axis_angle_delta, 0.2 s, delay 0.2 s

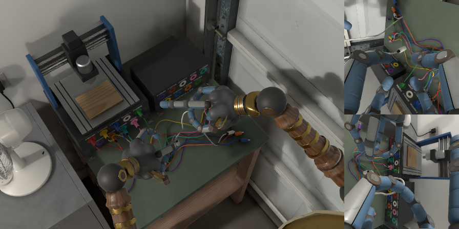R 686 -239 1166, 65 50 -57, 74 -59 33, 0, tips 0 -6 164, 126 0 173, 0 9 164, -115 0 177. L 698 -124 1022, 25 -72 -65, -82 20 -54, 61, tips 0 41 179, 41 0 179, 0 -40 178, -40 0 178. Base. Camera 157 167 2301, 42 -27 -87, -58 -81 -3

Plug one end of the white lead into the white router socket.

right position: 0.0 0.0 0.0; thumb: 0.0 0.9 -0.7; index: 0.1 0.0 0.0; middle: 0.0 -1.4 -1.1; ring: -0.1 0.0 0.0
left rotation: -0.20 -0.98 0.08 0.1; gripper: 6.1; thumb: 0.0 0.0 0.0; index: 0.0 0.0 0.0; middle: 0.0 0.0 0.0; ring: 0.0 0.0 0.0
base: 0.0 0.0 0.0
